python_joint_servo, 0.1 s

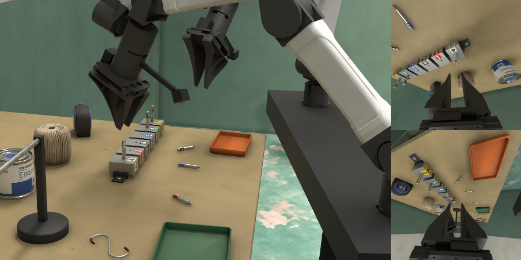R joints 19 -8 125 30 68 -30, 358 -155 142, 37 51 -78, -82 57 -1, 24. L joints 30 46 58 51 90 -2, 516 41 106, 37 -21 -91, 53 85 2, 24. Camera 419 1121 461, -4 -95 -32, -100 2 4
right.servo_j([0.327, -0.140, 2.182, 0.518, 1.195, -0.522])
right.gripper.move(0.024)
left.servo_j([0.519, 0.795, 1.012, 0.897, 1.569, -0.042])
left.gripper.move(0.024)

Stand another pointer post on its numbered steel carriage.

right.servo_j([0.317, -0.142, 2.184, 0.522, 1.190, -0.530])
left.servo_j([0.544, 0.739, 1.072, 0.857, 1.593, -0.008])
